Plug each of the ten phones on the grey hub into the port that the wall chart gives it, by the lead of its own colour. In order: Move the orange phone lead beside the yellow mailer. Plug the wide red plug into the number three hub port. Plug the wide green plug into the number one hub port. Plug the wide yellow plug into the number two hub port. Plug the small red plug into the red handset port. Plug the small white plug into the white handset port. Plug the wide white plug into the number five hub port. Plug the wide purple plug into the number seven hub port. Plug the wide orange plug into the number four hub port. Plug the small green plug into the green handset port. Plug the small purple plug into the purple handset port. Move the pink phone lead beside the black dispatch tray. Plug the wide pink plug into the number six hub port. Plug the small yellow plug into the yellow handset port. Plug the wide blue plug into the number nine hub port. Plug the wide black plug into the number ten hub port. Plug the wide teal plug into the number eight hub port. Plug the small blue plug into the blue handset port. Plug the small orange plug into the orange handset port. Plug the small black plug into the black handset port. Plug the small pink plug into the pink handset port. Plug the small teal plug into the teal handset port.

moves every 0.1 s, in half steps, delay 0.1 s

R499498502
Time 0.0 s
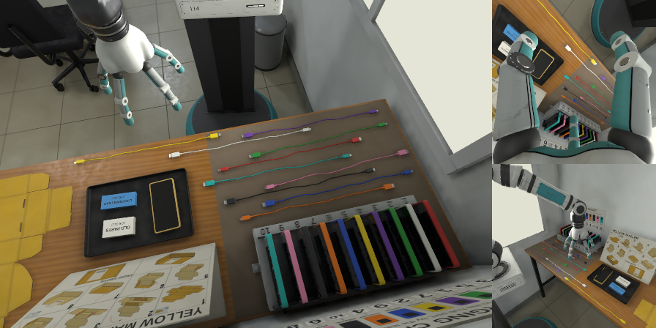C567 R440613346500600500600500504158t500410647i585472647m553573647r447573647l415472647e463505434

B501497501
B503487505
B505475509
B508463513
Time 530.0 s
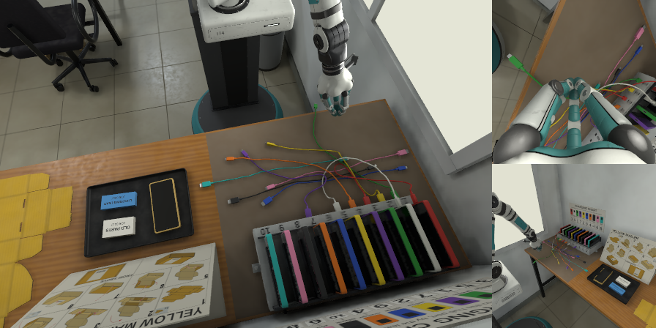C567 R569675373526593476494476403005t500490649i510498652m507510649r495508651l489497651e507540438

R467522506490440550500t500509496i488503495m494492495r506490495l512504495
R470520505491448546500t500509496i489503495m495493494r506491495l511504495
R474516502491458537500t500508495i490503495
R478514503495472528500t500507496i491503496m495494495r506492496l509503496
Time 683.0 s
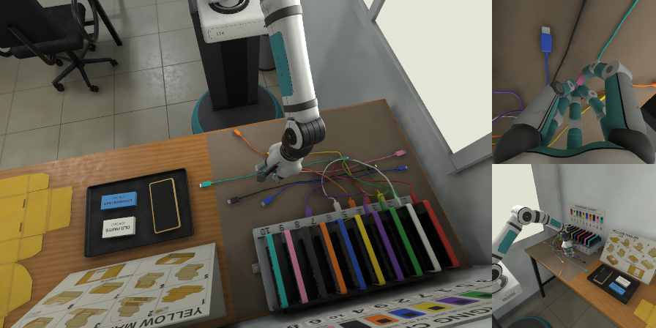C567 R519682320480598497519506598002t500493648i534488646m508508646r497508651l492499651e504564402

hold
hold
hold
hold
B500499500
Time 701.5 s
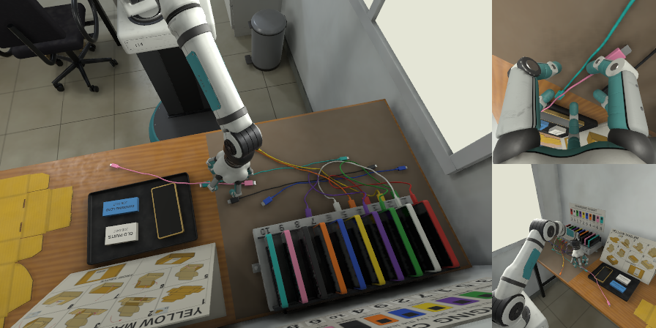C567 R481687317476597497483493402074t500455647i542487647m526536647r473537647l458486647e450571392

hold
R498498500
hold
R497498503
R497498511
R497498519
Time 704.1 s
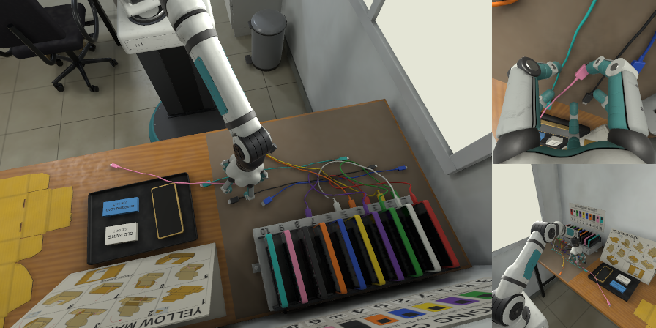C567 R493687315487599500475496403074t500455647i542487647m526536647r473537647l458486647e453575391

R498516500
hold
hold
Ri503500502
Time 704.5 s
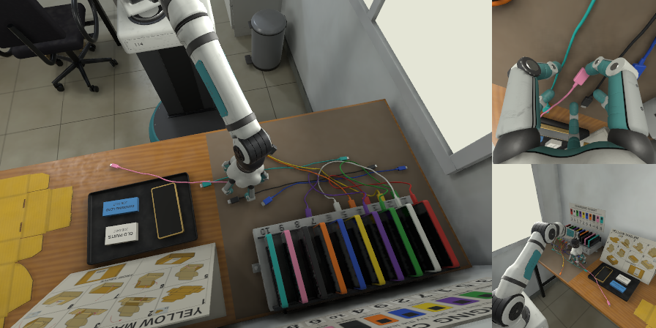C567 R493688315488599499475496403074t500455647i540486645m526536647r473537647l458486647e453576390

Ri504500502
Rt500503500i502500502m499499500r502498500l502501500
Rt500506500i498501502m497496500r504495500l506502500
hold
R493510504t500506500m497496500r504495500l506502500
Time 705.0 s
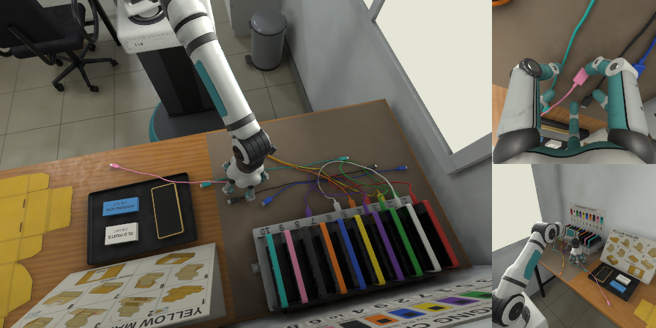C567 R493688315488599499475496403068t500459647i540486645m525534647r475534647l460487647e453576390

Rt500506500i497502501m497496500r504495500l506502500
Rt500506500m497496500r504495500l506502500
Rt500506500m497496500r504495500l506502500
Rt500506500m497496500r503495500l506502500
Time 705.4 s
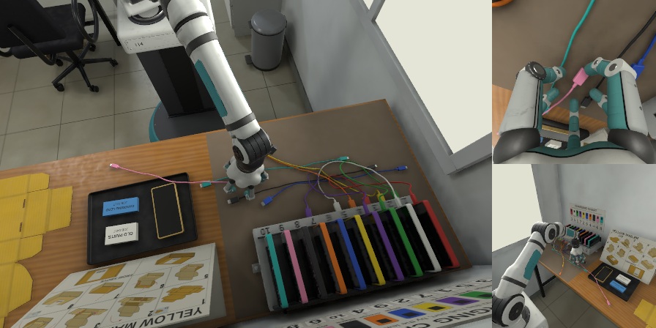C567 R494688315489599499475496403053t500467647i539487646m521529647r480528647l468489647e453576390

Rt500506500m497496500r503495500l506502500
Rt500506500m497496500r504495500l506502500
Rt500506500m497496500r504495500l506502500
Rt500506500i502500501m497496500r504495500l506502500
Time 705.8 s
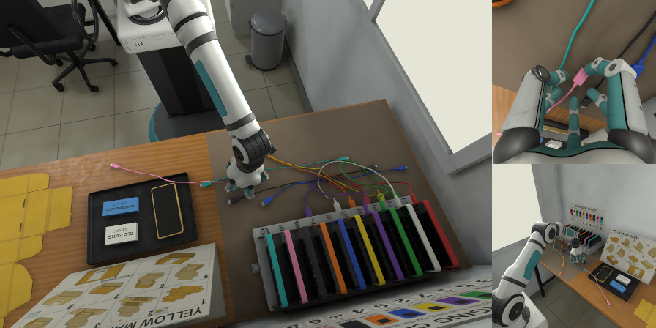C567 R494688315489599499475496403040t500475647i539487646m518525647r484522647l475492647e453576390

Rt500506499m497496500r504495499l506502499
Rt500506499m497496500r504495499l506502499
Rt500506500m497496500r503495500l506502500
Ri502500501m497496500r503496500l505502500
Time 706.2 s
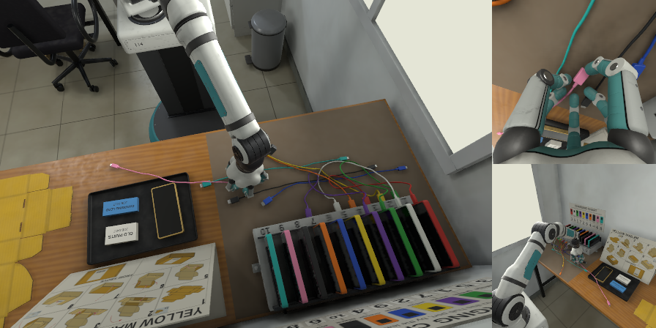C567 R493689315488599499475496403027t500482646i540486645m515520647r488517647l481494647e453576390

Rt500504500m497496500r503496500l505502500
Rt500505500m497496500r503495500l506502500
Rt500505500i503500502m497495500r503495500l505502500
Rt500505500m497495500r503495500l506502500
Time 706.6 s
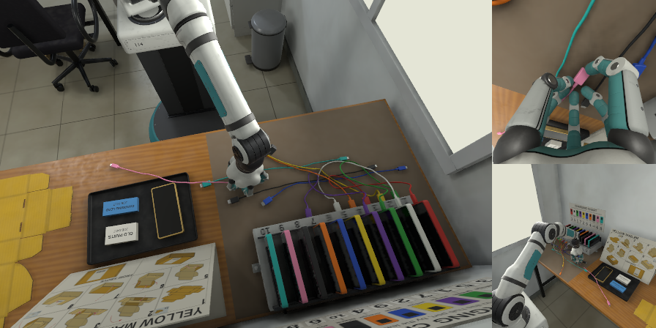C567 R493689315488599499475496403018t500486647i541486645m512516647r491513647l486495647e453576390

Rt500506500m497495500r504494499l507502499
Rt500506500m496495500r504494499l508503499
Rt500506499m496495499r505493499l510503500
Rt500501498m496495499r506491500l510503499
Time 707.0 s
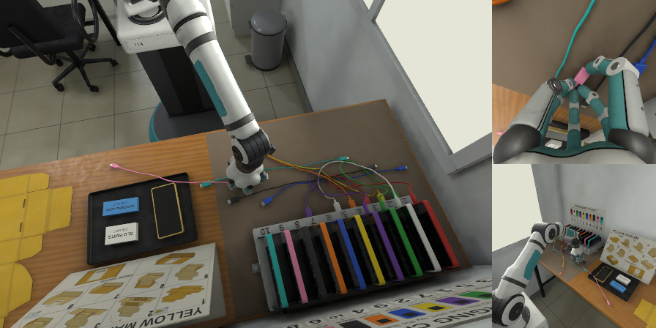C567 R493688315488599499475496403008t500491648i541486645m508510647r492511650l489496650e453576390

Rt500500498m496495499r502496497l505501496
Rm497496500
Rm497496501r503496495l505502495
Rt500505497i497502500m497496496r508489495l513505495
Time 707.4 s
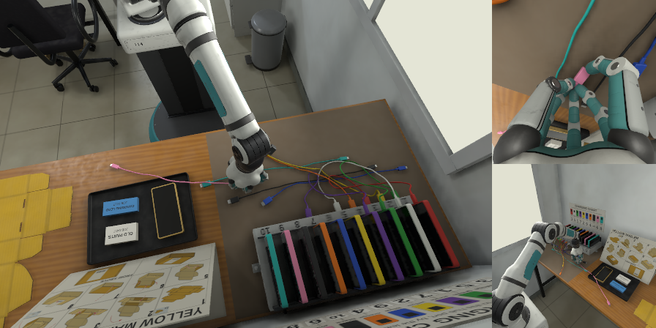C567 R493688314488599499475496403005t500490647i541486645m506507648r493511649l488496649e453576390

Rt500508496i492503499m494493493r511484493l518506493
Rt500510494i489504498m493491490r513482490l521507490
Rt500507496i493503499m494493494r510486492l516506492
Rt500505497i496502500m495495496r507488493l514505493
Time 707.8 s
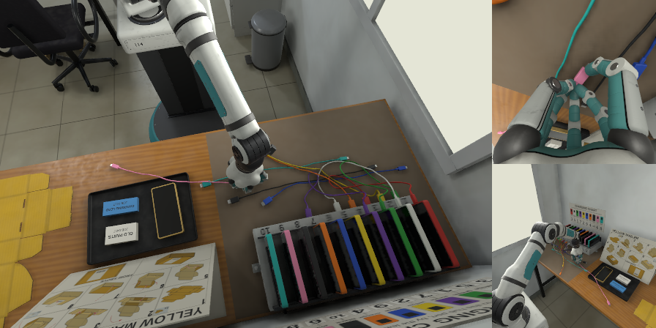C567 R493689314488599499475496403000t500493645i538487644m505504645r495508650l491497651e453576390

hold
hold
hold
hold
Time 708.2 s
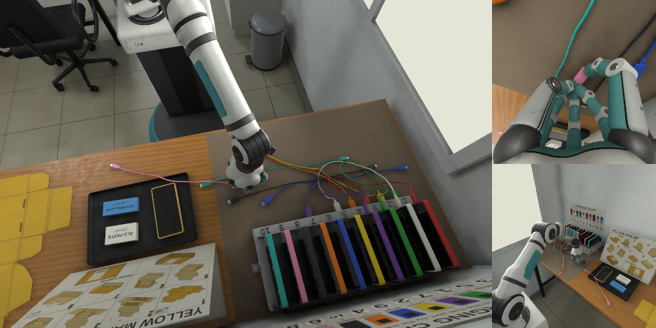C567 R493689314488599499475496403000t500493645i538487644m505504645r495509651l490497651e453576390

hold
R495510503500500500500
R495512503501500496500
R495512503502500491500
R495512503502498491500
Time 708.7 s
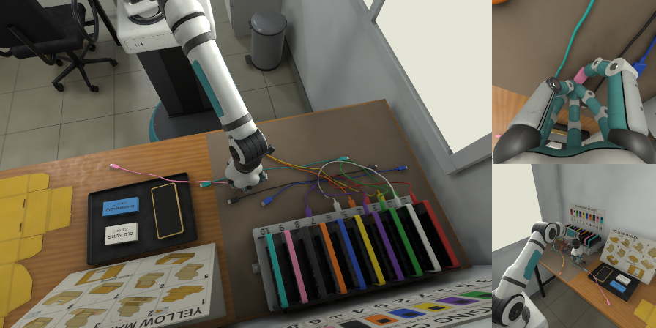C567 R493689314493600499474498403000t500493645i538487644m505504645r495509651l490497651e451575390

R495512503501498494500
R495514503501498494500
R497514503501498494500
R497514503501500494500
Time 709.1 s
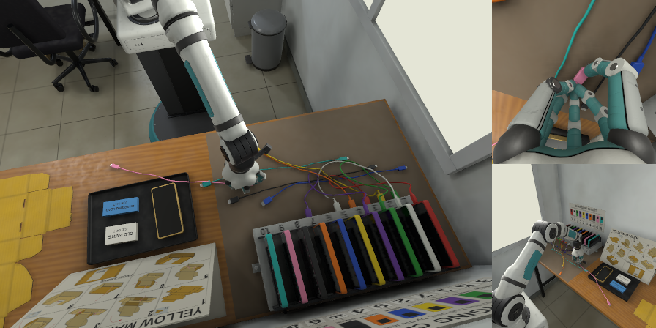C567 R492689314499600499476499403000t500493645i538487644m505504645r495509650l491497651e449573390

R497514503501500496500
Rt500505498i497502500r508487492l515505492
Rt500506498i495502500m494495496r509485491l517506491
Rt500507497i494503499m493494495r510484490l518506490
Rt500507496i493503498m493493494r511483489l519507489
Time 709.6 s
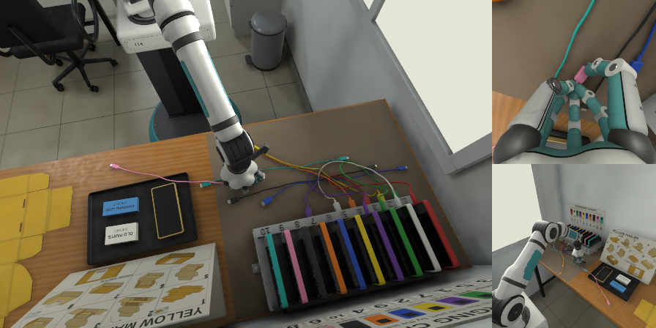C567 R492689314501600500476500403000t500494646i538487645m505504645r495508651l491497651e449573390

Rt500507496i492503498r511482490l520507489
hold
hold
hold
Rr511483489
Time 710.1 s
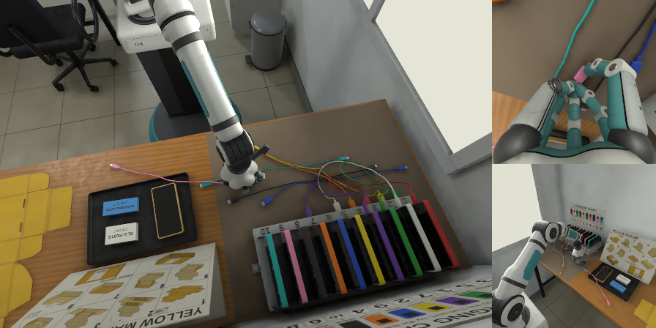C567 R492689314501600500476500403000t500494645i538487645m506503645r496508651l491497651e449573390

R499512504
hold
R499510504
R499508504501500498500m492493494
R497498505502500491500
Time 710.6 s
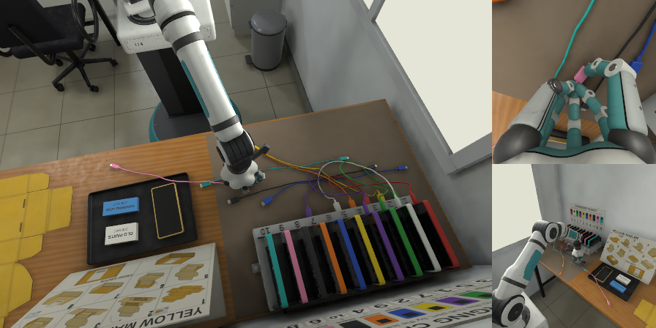C567 R492689314502600500476501403000t500494646i538487645m506503645r496508651l491497651e448573390

R495486503501500485500
R495476503500500484500
R494468501502500481500t500505497i496502499m494496496r509487492l516506492
R494470501502500481500
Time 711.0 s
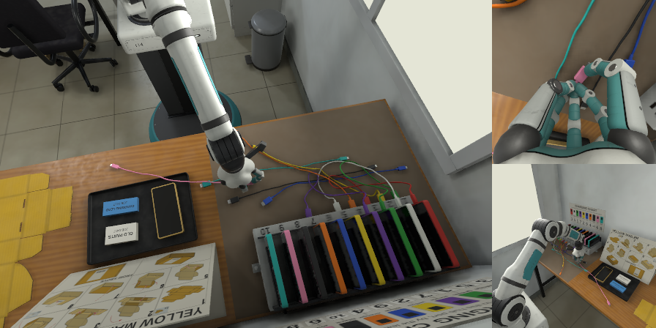C567 R492686315511599501476503403000t500494646i538487645m506503645r496507651l491496651e446570391

R494472501500500484500t500504498i498501500m495498498r507488494l514505493
R496482501500500490500t500503499i499501500m495499499r506489495l513505494
Ri498501500m495498498r507488494l514505494
Rt500505497i496501499m494497496r508487493l516506492
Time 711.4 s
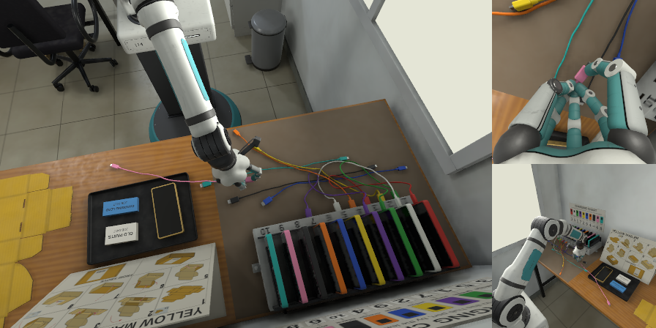C567 R492682315521598501476506403000t500493646i539487646m507504646r496507651l490496652e442566392

Rt500507496i494502498m493495495r509486492l518507491
Ri493502498m492494495r510485491l519507490
Rt500508496i491503498m491493494r511483490l521508489
Rt500509495i491503497
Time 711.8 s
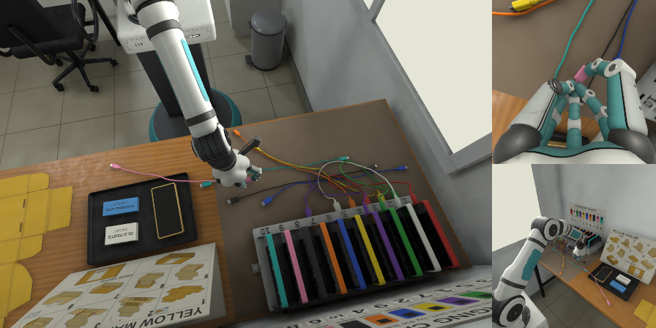C567 R492682314521598501476506403000t500494646i538487646m506503646r496507651l491496652e442566392

Rm491493493
Rr511483489l521508488
R497498505
R489498521498504507500
R479496540495508514500t500507496i493503498m491495495r510485491l519507490
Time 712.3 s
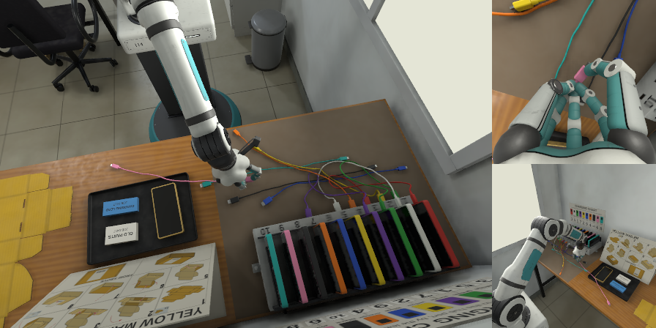C567 R492682315520598501476506403000t500494646i538487646m507503645r497506650l491496652e442565392

R473496558493512520500t500505497i497502499m494498497r507489494l515506492
R469498565494514524500t500504498i498501500m494499498r506490495l513506494
R467500568494516524500l514506493
R467504566492516525500t500505497i496502499m493497497r508488493l516506492
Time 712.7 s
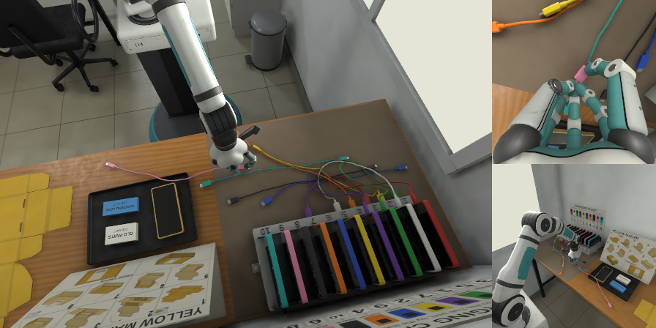C567 R484682329502600494465495406000t500493646i538487646m507503646r496507651l490496652e443556402

R472512554493512522500t500505498i497501499m494498497r507489494l515506493
R481520540496510517500t500504498i498501499l514506493
R489522521499506511500r507489494
R496518509t500505497i496501499m494497497r508488493l515506493
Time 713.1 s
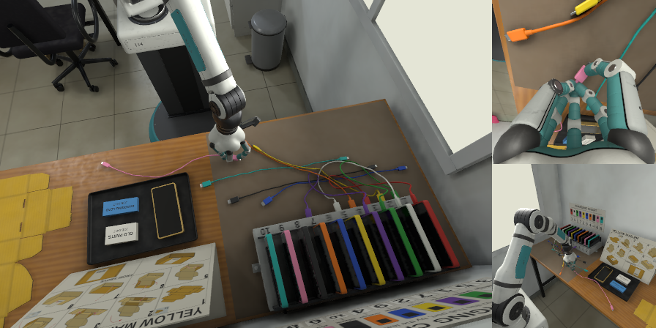C567 R480686338489599491459487410000t500493647i538487646m507504646r496508651l491497651e445554406

Rt500506497i495502499m493496496r509486492l517506492
R498502500t500507496i494502498m492495495r509485491l518506491
Ri492503498m491494494r510484490l520507490
Rt500508495i491503497m491493493r511482489l521507489
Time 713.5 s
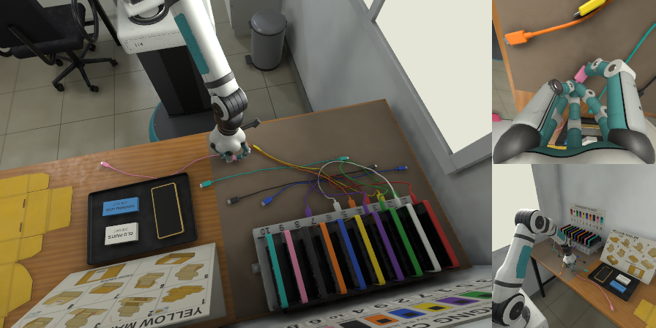C567 R480688338489599491459487410000t500494646i538488646m506504646r496508651l491497651e446555405

hold
Rt500499498i494502498m496500497r505491495l511504494
Rt500479502i499500500m509518502r491510500l488496499
Rt500468502i504499501m518530502r481525498l471491498
Rt500469502i505498501m517528502r478528497l467490496
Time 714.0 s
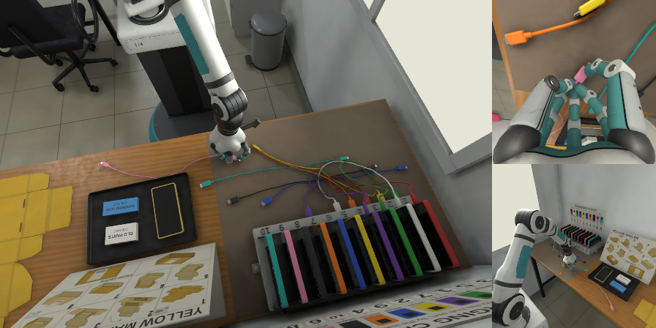C567 R480688338489599491459487410023t500478647i538488646m512515646r491513651l484494651e446555405

Rt500478499m514521500r479527495l470491494
Ri503499500r490513496l485495496
Rr496505498
Rl499500500
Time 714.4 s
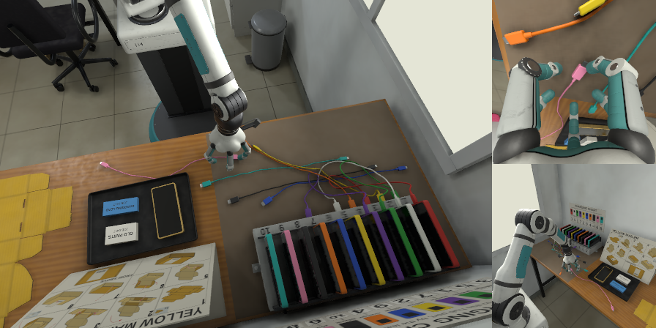C567 R480687338489599491459487410072t500457647i542486647m525535646r473536646l457486646e446555405

Rt500499500
hold
Rr501500500
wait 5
R499492502
R499484502
R502480501502502501500
